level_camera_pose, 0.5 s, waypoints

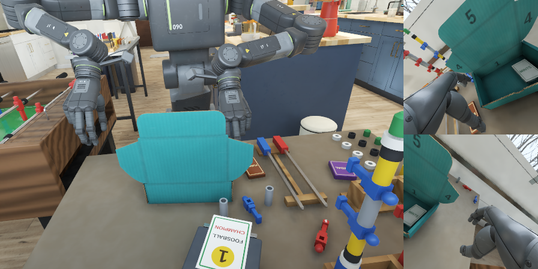R -284 284 548, 0 100 -2, -3 -2 -100, 60, tips 14 9 125, 24 84 125, 7 84 125, -10 40 67, -22 39 59. L 55 340 571, 0 100 -3, -9 3 100, 96, tips 15 13 123, 24 -106 124, 6 -106 125, -10 -40 66, -21 -39 60. Base. Camera 450, -3 48 87, 100 5 0
R429571387500600498497498400060t500500500i500500500m500500500r500500500l500500500 L514585393500600497491503600096t500500500i500500500m500500500r500500500l500500500 B500500500

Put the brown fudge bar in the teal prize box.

L531596397501600499483501599096
